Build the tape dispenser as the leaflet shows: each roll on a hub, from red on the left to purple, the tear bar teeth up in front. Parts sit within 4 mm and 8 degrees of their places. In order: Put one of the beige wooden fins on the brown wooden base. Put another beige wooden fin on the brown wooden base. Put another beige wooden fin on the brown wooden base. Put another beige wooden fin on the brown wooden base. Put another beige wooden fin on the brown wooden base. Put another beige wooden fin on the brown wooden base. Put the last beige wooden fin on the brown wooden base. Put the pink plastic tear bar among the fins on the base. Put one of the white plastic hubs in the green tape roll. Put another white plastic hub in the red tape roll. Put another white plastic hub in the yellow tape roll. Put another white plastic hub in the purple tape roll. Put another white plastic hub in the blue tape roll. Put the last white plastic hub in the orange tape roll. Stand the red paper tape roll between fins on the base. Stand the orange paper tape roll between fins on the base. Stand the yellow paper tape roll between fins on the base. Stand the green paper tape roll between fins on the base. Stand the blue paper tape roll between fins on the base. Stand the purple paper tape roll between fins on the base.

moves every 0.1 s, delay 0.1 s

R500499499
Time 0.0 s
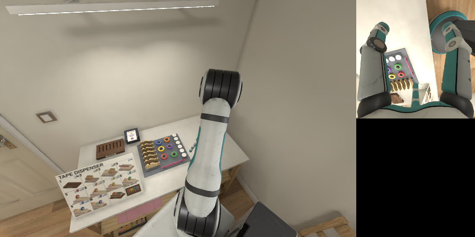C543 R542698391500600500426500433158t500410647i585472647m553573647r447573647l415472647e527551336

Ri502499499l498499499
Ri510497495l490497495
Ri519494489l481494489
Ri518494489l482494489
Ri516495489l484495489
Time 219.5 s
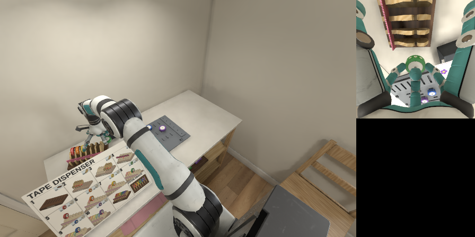C543 R381676394498600499559502581099t500381627i612463629m518527648r512483593l468491648e456574333

R493504497
R499501499
hold
hold
hold
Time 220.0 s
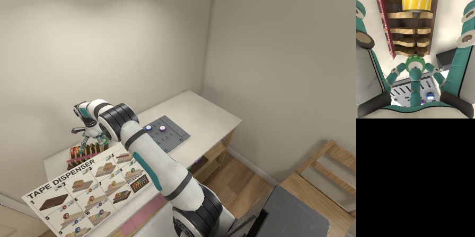C543 R377678393497600499558502582099t500381627i612463629m518527648r512483593l468491648e453579333

hold
hold
R503498501
hold
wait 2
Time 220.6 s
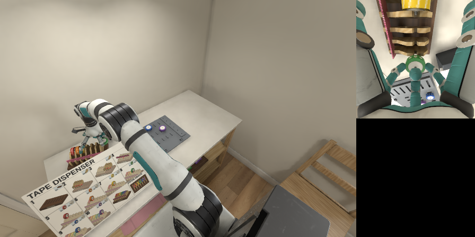C543 R377677394497600499558502582099t500381627i612463629m518527648r512483593l468491648e453578333

R502505501
R503510501
R503512501
R502510500
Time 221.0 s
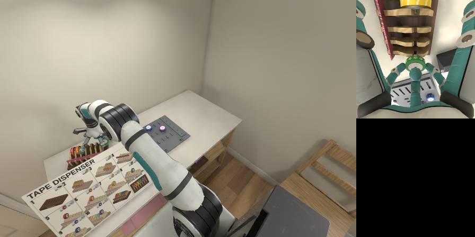C543 R378680394497600499558502582099t500381627i612463629m518527648r512483593l468491648e452579333

R501510500
R500509499
R500505499
R501499500
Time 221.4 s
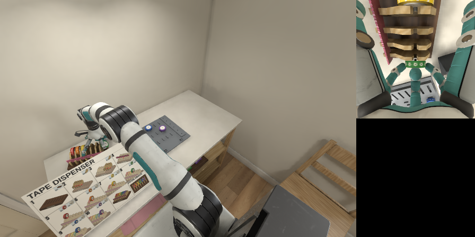C543 R378685394497600499558502582099t500381627i612463629m518527648r512483593l468491648e452582334

R503489501
R505479501499500501500
R503468500496501506500
R497464498492502511500
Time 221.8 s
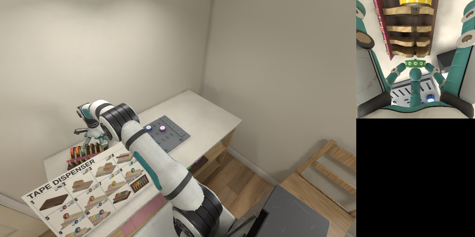C543 R378679394496600498558504581099t500381627i612463629m518527648r512483593l468491648e453579334

R482475495490502514500
R467491490489502515500
R461501488489503515500
R463501488490502515500
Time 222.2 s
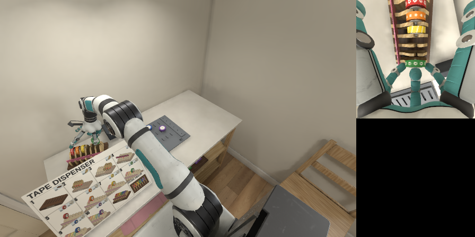C543 R367671391475596484557528577099t500381627i612463629m518527648r512483593l468491648e455577335

R474503491493502511500
R485505494495501507500
R494503497
R499501499499500502500
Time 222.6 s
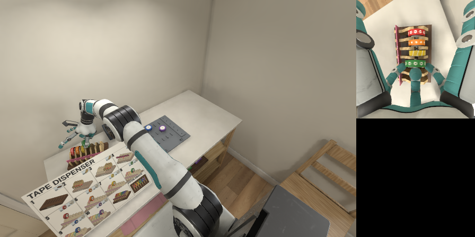C543 R357673387462589476554542573099t500381627i612463629m518527648r512483593l468491648e453584337

R501499500
hold
hold
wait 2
R501501500500501501500
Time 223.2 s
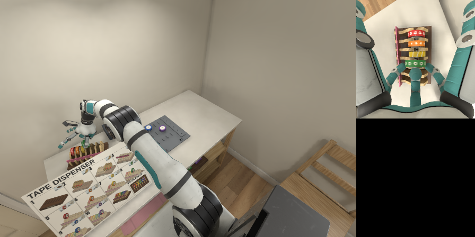C543 R357673387461589476554543572099t500381627i612463629m518527648r512483593l468491648e453584337

R502502500
R502503500
R502504500
R500503499
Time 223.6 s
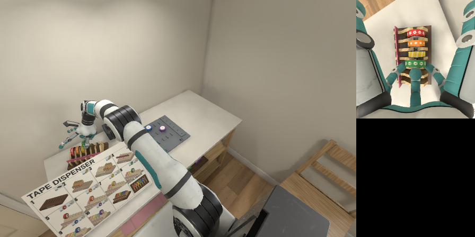C543 R357674387461589476554544572099t500381627i612463629m518527648r512483593l468491648e453584338

R500502499500501501500
R502504500498501505500
R505505501497500510500
R507507502496500513500
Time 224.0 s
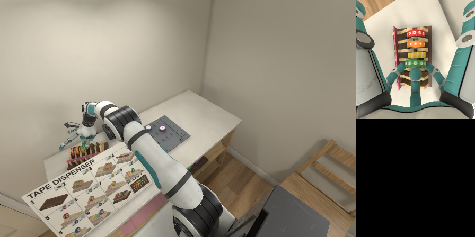C543 R356676387458587475553546571099t500381627i612463629m518527648r512483593l468491648e453584338

R506507502496500513500
R504508501497500509500
R503508500498500506500
R503507501
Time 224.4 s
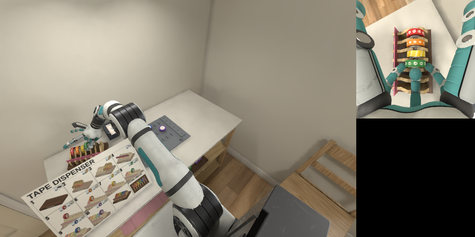C543 R358679388444578471545558568099t500381627i612463629m518527648r512483593l468491648e456584341

R504506501
R503505500500500499500
R502504500
R501502500
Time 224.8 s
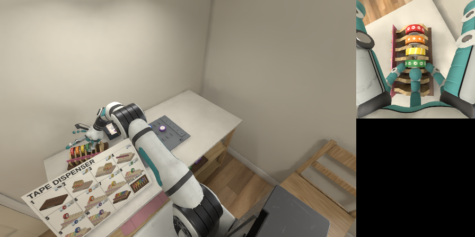C543 R358683388442576470544559568098t500381627i612463629m518527648r512483593l468490648e457585342

R502501500
hold
hold
hold
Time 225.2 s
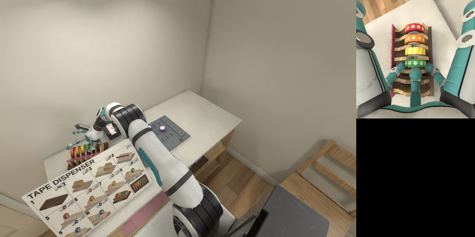C543 R358683388443576470544559568098t500381627i612463629m519526648r512483593l469489648e456586342

Rm503504500l495498500
Rl496499499
Rm502503499
Rm501504499l495500500
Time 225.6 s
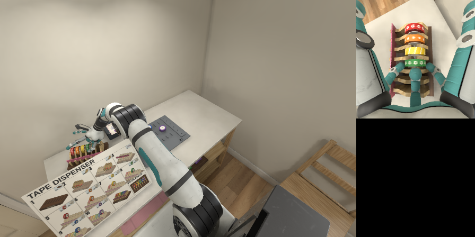C543 R358684388443576470544559568100t500381627i612463629m521528648r512483593l467487647e456586342

Rm501505500l492501501
Rm502507501l490502502
Rm501507502
Rm500504501l494504501
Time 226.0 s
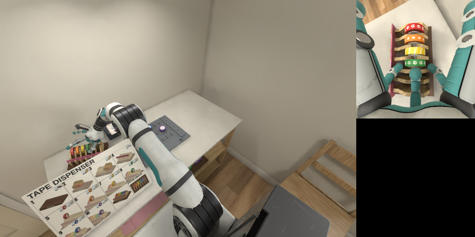C543 R358683388443576470544559568104t500381627i612463629m523533648r512483593l461486648e456586342

Rm498500501l498505501
Rm497496500l502506500
Rm498494500l504506500
Rm498492499l506506499
R501497500m498492498l507506498
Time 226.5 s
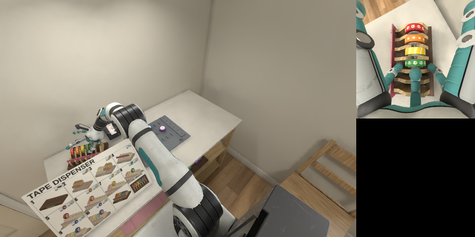C543 R358683388443576470544559568103t500381627i612463629m523532649r512483593l461487649e456586342

R501486500
R504473501m500500499l503504498
R515466508502499498500m501504500l499499499
R528467516503499495500m502506500l496496500
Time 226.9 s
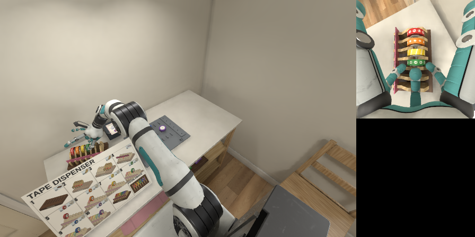C543 R360676388443577471544559568100t500381627i612463629m521526647r512483593l467492647e458582341

R540481524504499492500m502505500l495496500
R548496529505499491500
R551503532506499490500
R552503532506499490500m501501499
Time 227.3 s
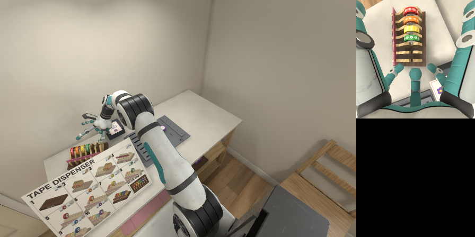C543 R377670400453585476549548572103t500381627i612463629m523532647r512483593l462488647e464575342

R552503531506499490500l499499500
R552503531506499489500
R552504531506499489500m500501500
R552504532506499490500
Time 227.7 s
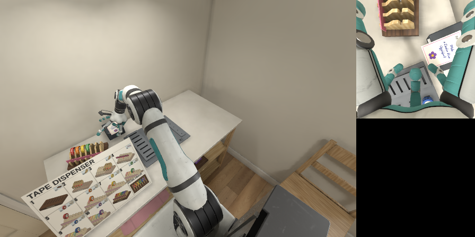C543 R400672413467593483554534577104t500381627i612463629m524532646r512483593l462487647e471573345

R551504531506499490500
R551504531506499489500
R551504531506499489500
R550507530506500490500
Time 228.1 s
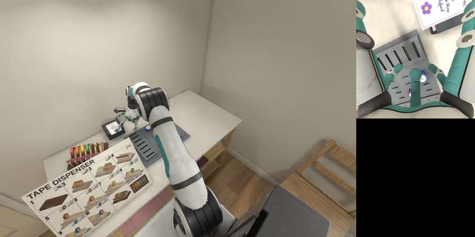C543 R423675427481598490557519580104t500381627i612463629m524533646r512483593l461487647e477573349

R543518526506500491500
R534529520505499493500
R519531511503499496500
R507524504
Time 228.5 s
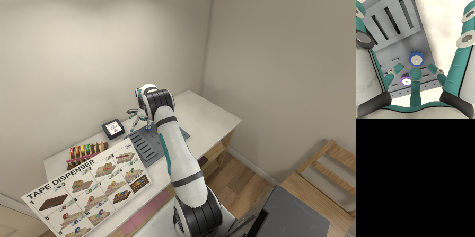C543 R440684438492600497558507581104t500381627i612463629m524533646r512483593l461487647e481577354

R501513500
hold
hold
hold
hold
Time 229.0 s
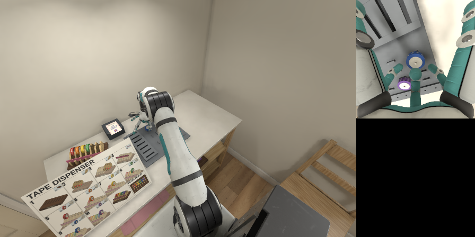C543 R440689438493600498558506581104t500381627i612463629m524533646r512483593l461487647e481581356

hold
hold
R500499498
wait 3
R500507499500500499500
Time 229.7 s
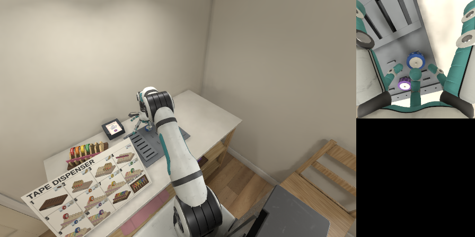C543 R440689438493600498558506581104t500381627i612463629m524533646r512483593l461487647e481581356

R500514499
R500515500
R501510500
R501505500
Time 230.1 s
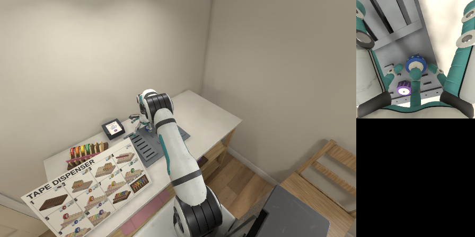C543 R440695438494600498558505581104t500381627i612463629m524533646r512483593l461487647e480584357

hold
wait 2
Rm498497501l504502501
hold
Rm498497501l504502501
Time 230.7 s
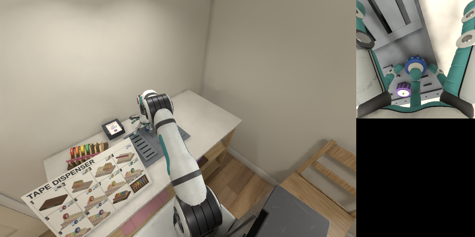C543 R440696438494600498558505581104t500381627i612463629m523533647r512483593l462487647e480584357

Rm497496500l506502500
Rm497495500l506502499
Rm497495499l507502499
R500499499m496495499l507502498
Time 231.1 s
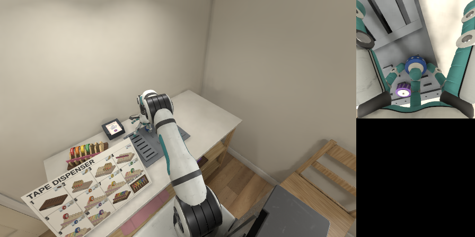C543 R440696438494600498558505581100t500381627i612463629m521528648r512483593l468490648e480584357

Rm495495499l507502498
Rm494495498l508503497
Rm493495498l508505497
Rm492495497
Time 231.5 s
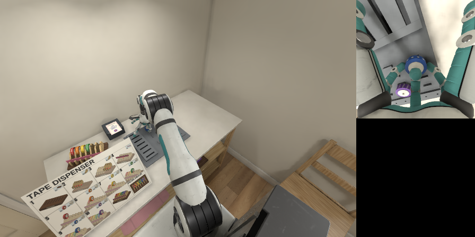C543 R440696438494600498558505581100t500381627i612463629m521527648r512483593l470489648e480584357

Rl507507497
R501497499
R501486499
R500472499
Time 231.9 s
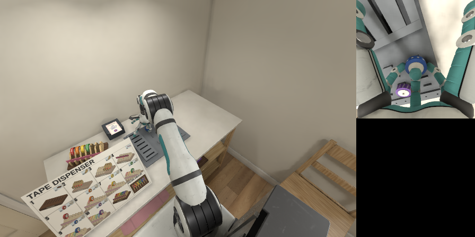C543 R440695438494600498558505581100t500381627i612463629m520527648r512483593l469491647e480584357

R496456496
R489450491
R472463479500500499500
R455484467
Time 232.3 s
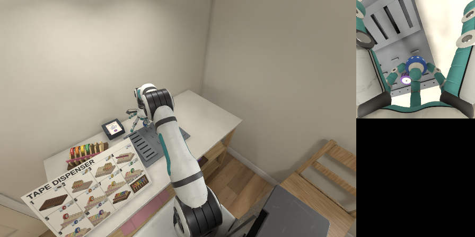C543 R438679437493600498558505581100t500381627i612463629m520528648r512483593l469491647e481575352

R447497462500500499500
R447499461500500499500
R448499462500500499500
R448499462
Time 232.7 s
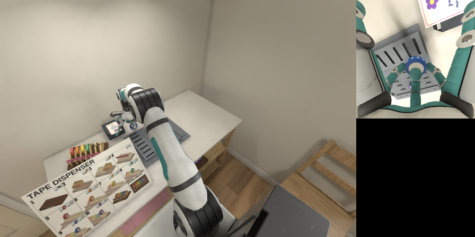C543 R417675422495600499558504581100t500381627i612463629m520528648r512483593l469491647e472572345

R448499462500500499500
R448499462
R450499462
R453499465500500500500
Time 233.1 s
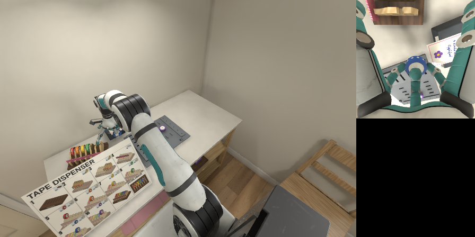C543 R394675405498600499558502581100t500381627i612463629m520528648r512483593l469491647e461574338

R465504474
R480508484500500500500
R492505494
R499501499
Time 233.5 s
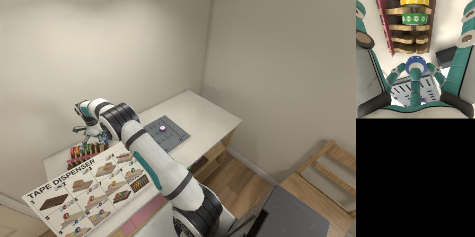C543 R378677394498600499558502581100t500381627i612463629m520528648r512483593l469491647e453579333

hold
R502499500
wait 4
R502499501
hold
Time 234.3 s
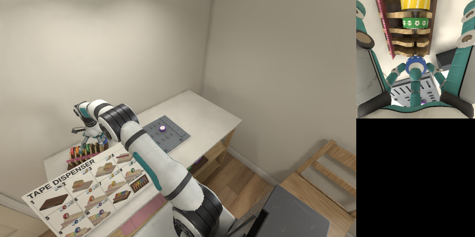C543 R377678394498600499558502581100t500381627i612463629m520528648r512483593l469491647e452579333

R502499500
hold
hold
R503505499
R503512498
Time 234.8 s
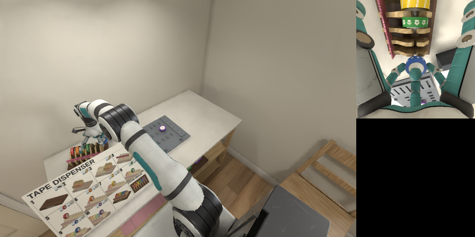C543 R377678394498600499558502581100t500381627i612463629m520528648r512483593l469491647e452579333

R503514498
R501512498
R499510499
R497508498
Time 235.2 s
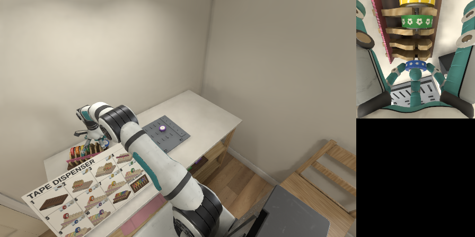C543 R378684393498600499558502581100t500381627i612463629m519528648r512483593l469491647e452581334

R498504499
R500499499500500501500
R504487501
R505475501499500502500
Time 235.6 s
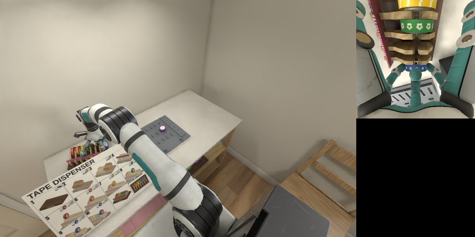C543 R377686393498600499558502581100t500381627i612463629m519528648r512483593l469491647e451583334

R501465500495501508500
R493463498490502515500
R479476494486503520500
R467493490485503522500
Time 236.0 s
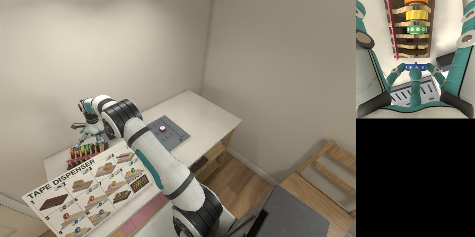C543 R374672392482598490558519579100t500381627i612463629m519528648r512483593l469491647e456575334

R470505491488502518500
R480506495492502512500
R491503497495501506500
R499501499
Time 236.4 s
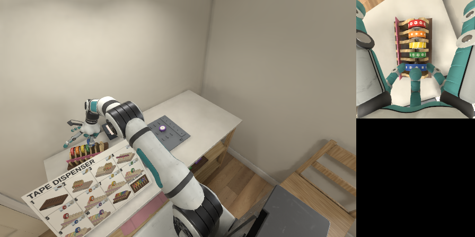C543 R362673388461589476554543572100t500381627i612463629m519528648r512483593l469491647e456580337

R502500500500500501500
hold
hold
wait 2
R501501500
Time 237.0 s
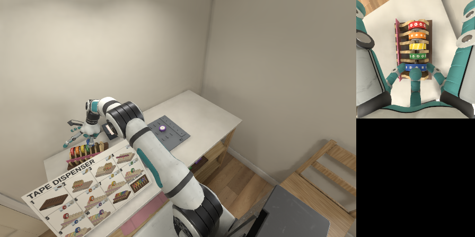C543 R362673388460588475553544572100t500381627i612463629m519528648r512483593l469491647e456580338

R501502501
R501504501
R502504500
R501503499
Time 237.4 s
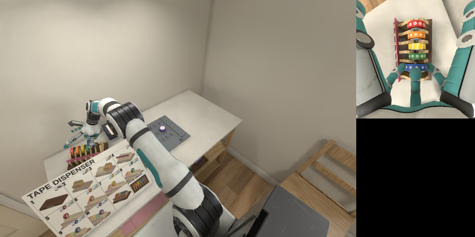C543 R362675389460588475553544572100t500381627i612463629m519528648r512483593l469491647e455581338

R500501499499500501500
R501503500498500504500
R504505501497500508500
R505506501497500510500
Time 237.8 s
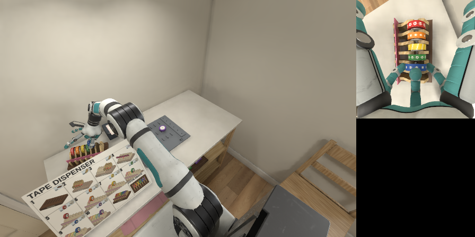C543 R362677389456586474551548571100t500381627i612463629m519528648r512483593l469491647e456582339

R505506501497500509500
R504507501497500507500
R503508501498500505500
R503507500
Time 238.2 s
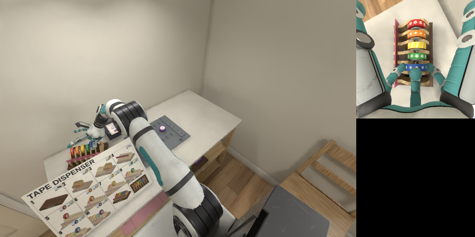C543 R363680389447579470545557569100t500381627i612463629m519528648r512483593l469491647e458582341

R503506500
R503505500
R502504500
R501502500
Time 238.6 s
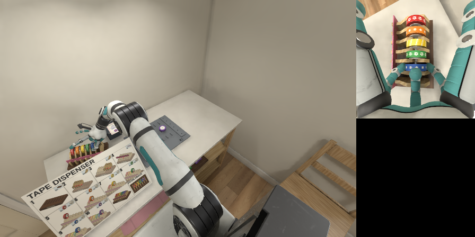C543 R363683389446578470544557569100t500381627i612463629m519528648r512483593l469491647e458584342

hold
hold
hold
hold
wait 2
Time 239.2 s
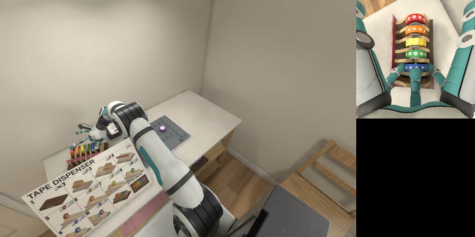C543 R363684389446578470544557569100t500381627i612463629m519528648r512483593l469491647e458584343

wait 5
Rm496497498l504503498
Rm503504500l496499499
Rm502503499
Rm502503499
Rm503504500l494498500
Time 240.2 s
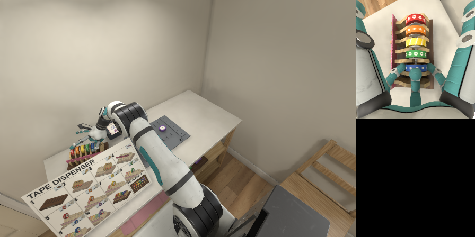C543 R363684389446578470544557569101t500381627i612463629m521530648r512483593l467491647e458584343

Rm502503501l495498501
hold
Rm500500501
hold
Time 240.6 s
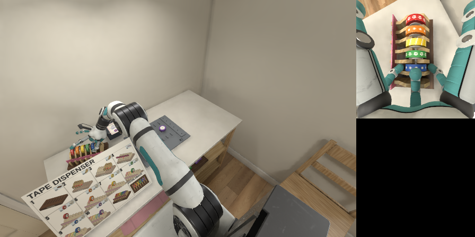C543 R363684389446578470544557569104t500381627i612463629m523533648r512483593l462489647e458584343

Rm500499499
Rl500499500
Rm501500499l500499499
hold
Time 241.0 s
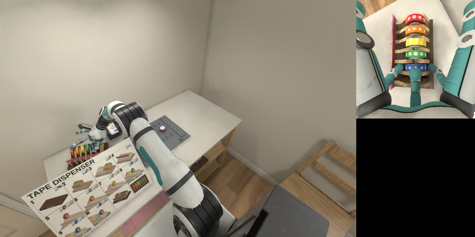C543 R363684389446578470544557569103t500381627i612463629m523532647r512483593l461489647e458584343

hold
hold
R502486500
R506474502501500499500
